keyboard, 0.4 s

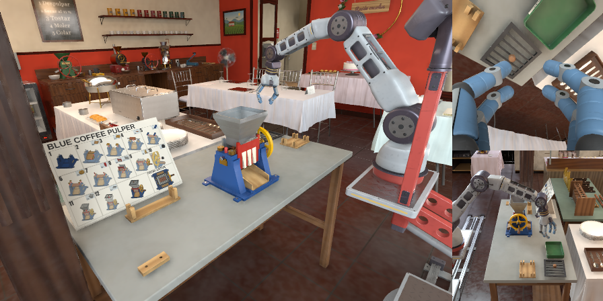R 207 303 1450, -14 97 21, -99 -15 2, 38, tips 18 -27 147, 18 27 146, -18 27 147, -18 -27 147. Base. Camera 550, -1 38 92, 100 3 0

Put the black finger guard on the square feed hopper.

> d9 f90 w55 k2 q8 l5
